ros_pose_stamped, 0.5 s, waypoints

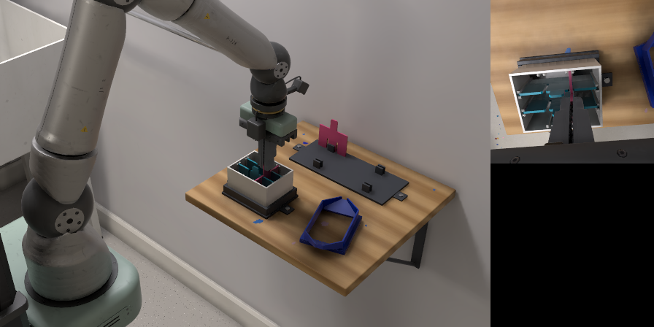R 456 -100 93, -1 0 -100, -1 -100 0, 2. Base. Camera -418 -851 899, 60 56 -57, 68 -73 0
pose: {position: {x: 0.4563, y: -0.1003, z: 0.0927}, orientation: {x: -1.000, y: 0.003, z: 0.004, w: 0.001}}
gripper: {position: 0.0017}
base: {forward: 0.0000, left: 0.0000, turn_left: 0.000}

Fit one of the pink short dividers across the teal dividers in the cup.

pose: {position: {x: 0.4562, y: -0.1003, z: 0.0927}, orientation: {x: -1.000, y: 0.003, z: 0.002, w: 0.001}}
gripper: {position: 0.0177}
base: {forward: -0.0002, left: 0.0000, turn_left: 0.000}
